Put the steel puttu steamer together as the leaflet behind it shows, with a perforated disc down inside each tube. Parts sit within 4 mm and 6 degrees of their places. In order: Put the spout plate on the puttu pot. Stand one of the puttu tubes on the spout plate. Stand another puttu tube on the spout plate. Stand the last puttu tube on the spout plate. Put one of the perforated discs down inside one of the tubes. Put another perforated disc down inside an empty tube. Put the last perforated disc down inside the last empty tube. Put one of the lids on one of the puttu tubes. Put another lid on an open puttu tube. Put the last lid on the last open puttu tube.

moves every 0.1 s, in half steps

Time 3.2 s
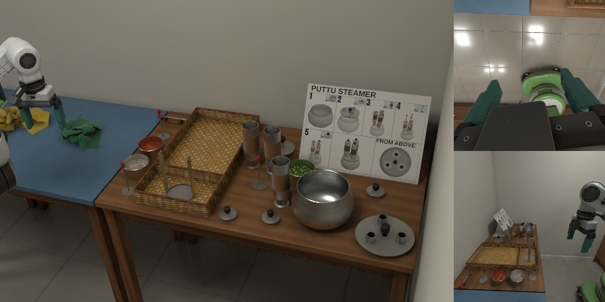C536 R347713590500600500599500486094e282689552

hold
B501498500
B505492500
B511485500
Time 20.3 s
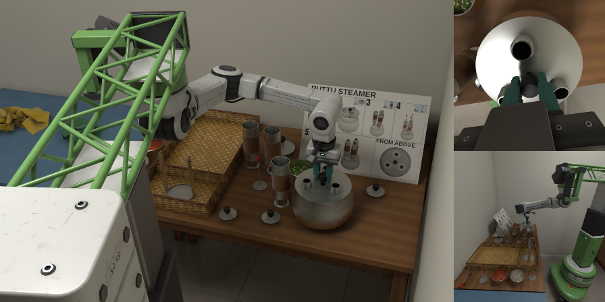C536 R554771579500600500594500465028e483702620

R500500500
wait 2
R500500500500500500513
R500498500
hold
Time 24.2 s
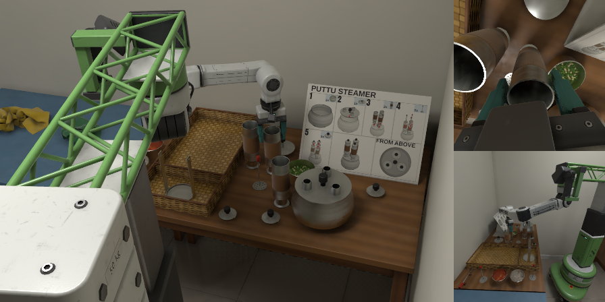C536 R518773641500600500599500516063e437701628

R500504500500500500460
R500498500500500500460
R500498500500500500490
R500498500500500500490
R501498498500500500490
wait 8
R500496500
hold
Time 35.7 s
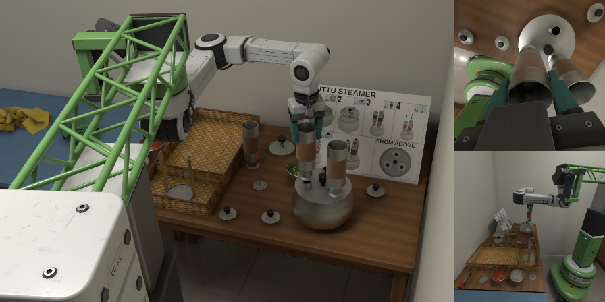C536 R540730577499600500599500516059e475678627

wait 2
R500498500
hold
R501504498
R503514499
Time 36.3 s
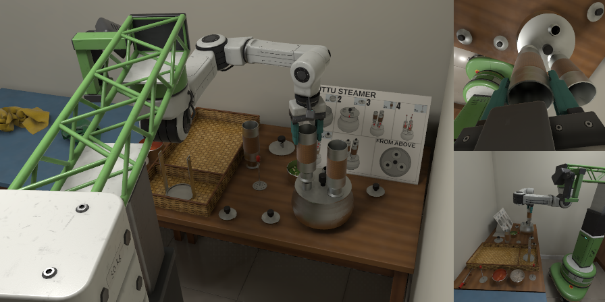C536 R541731577500600500599500516059e476679626

R503522499
R503524499
R500524500e495510502
R500526500e495508502
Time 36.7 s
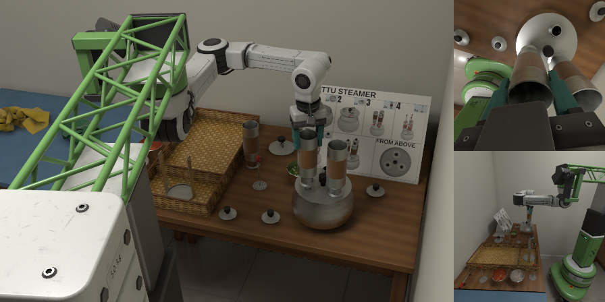C536 R541736577500600500599500516059e476682626

R500526500
R500522500
R500512500
hold
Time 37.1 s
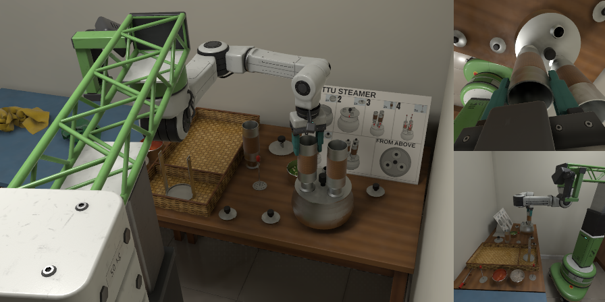C536 R541741577500600500599500516059e475684626

hold
hold
R501500498500500500512
R501498498
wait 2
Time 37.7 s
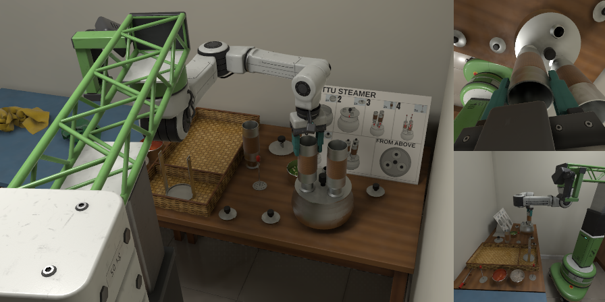C536 R541741577500600500599500516062e476684626

hold
hold
hold
R500498500
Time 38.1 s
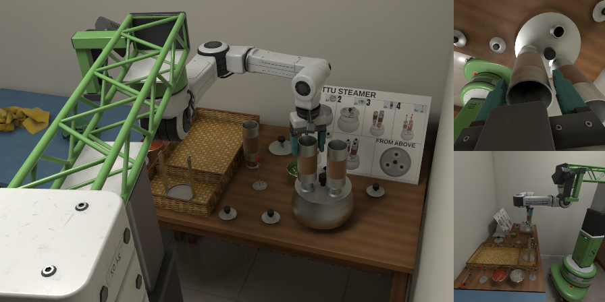C536 R541741577500600500599500516071e476684626

R500490500
R500480500
R498462499
R498444499
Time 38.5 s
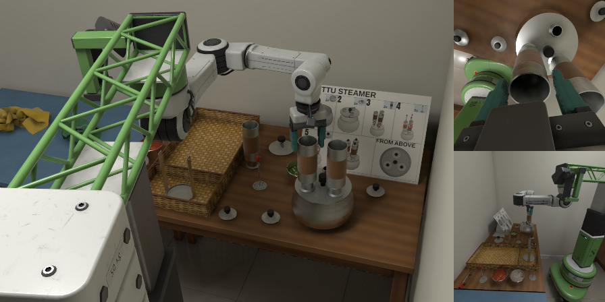C536 R541737577500600500599500516071e476682626

R495438509500500500509
R486450525e473470509
R473470548e447482516
R460492572e422498520
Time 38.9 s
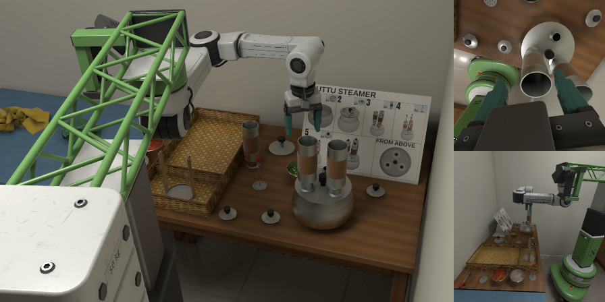C536 R537726584500600500599500516079e470676628

R450508588500500500500e408512519
R446514593e405512513
R448518594e409508508
R447518595
